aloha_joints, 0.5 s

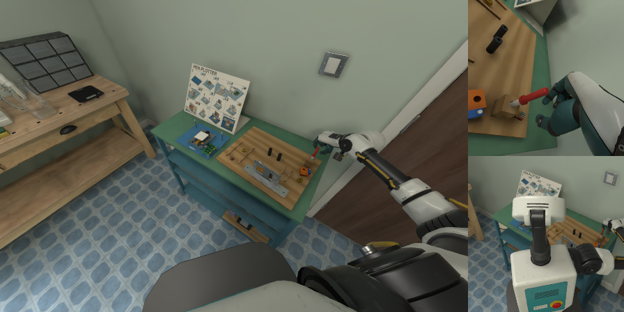R joints -2 65 91 70 -39 -24, 477 -551 94, 22 -15 -96, 93 32 16, 10, tips 15 29 124, 15 65 126, 6 43 74, -10 40 66, -21 39 60. Torso joints 358. Base. Head -15 48. Camera 80 -26 655, 62 -17 -76, -26 -97 0
[-0.033, 1.133, 1.586, 1.228, -0.689, -0.424, 0.10, 0.015, 0.029, 0.124, 0.015, 0.065, 0.126, 0.006, 0.043, 0.074, -0.010, 0.040, 0.066, -0.021, 0.039, 0.060, 0.358, 0.000, 0.000, 0.000, -0.260, 0.837]

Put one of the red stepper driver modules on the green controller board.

[0.312, 0.909, 1.223, 1.295, -1.057, -0.709, 0.10, 0.015, 0.029, 0.124, 0.014, 0.065, 0.125, 0.006, 0.043, 0.074, -0.010, 0.040, 0.065, -0.021, 0.039, 0.059, 0.358, 0.000, 0.000, 0.000, -0.260, 0.837]
